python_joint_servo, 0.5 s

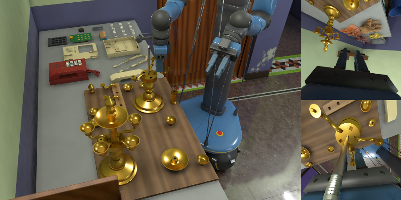R joints -18 23 82 0 -105 -110, 548 -64 224, 0 -1 -100, -79 -61 0, 26. L joints 0 6 113 0 -58 0, 643 215 365, 87 0 -50, 0 100 0, 26. Torso joints 834. Base. Camera 1438 486 955, -62 -42 -66, -56 83 0
right.servo_j([-0.318, 0.402, 1.438, -0.008, -1.840, -1.913])
right.gripper.move(0.026)
left.servo_j([-0.004, 0.097, 1.966, -0.008, -1.018, 0.006])
left.gripper.move(0.026)
torso.move(0.834)
base.move(0.000, 0.000, 0.000)

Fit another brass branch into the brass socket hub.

right.servo_j([-0.311, 0.485, 1.430, -0.019, -1.923, -1.506])
